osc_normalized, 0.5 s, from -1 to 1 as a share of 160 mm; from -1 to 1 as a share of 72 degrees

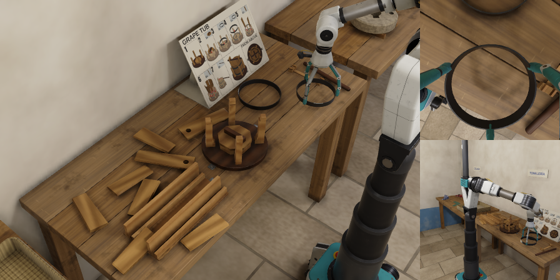R 465 -354 62, 0 0 -100, 1 -100 0, 151, tips 0 -81 200, 71 41 200, -71 42 200. Base. Camera -275 1189 1459, 45 -54 -71, -77 -64 0

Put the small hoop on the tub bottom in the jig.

[0.084, 0.339, 0.681, 0.000, 0.000, 0.000, -0.55, 0.000, 0.000, 0.000, -0.005, 0.010, 0.000, 0.000, 0.000, 0.000, 0.000, 0.000, 0.000]
